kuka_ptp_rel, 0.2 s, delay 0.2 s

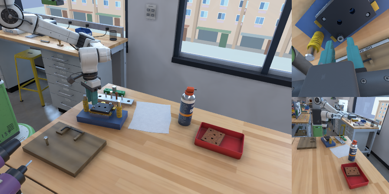R joints -61 63 89 108 -64 -99 -113, 734 15 123, 0 0 -100, 93 -37 0, 26. Torso joints 593. Base. Camera 1281 -687 667, -31 80 -51, 92 38 4

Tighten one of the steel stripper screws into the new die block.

PTP_REL {A1 -0.59, A2 -3.89, A3 -1.40, A4 -0.47, A5 3.63, A6 -1.83, A7 -15.42}
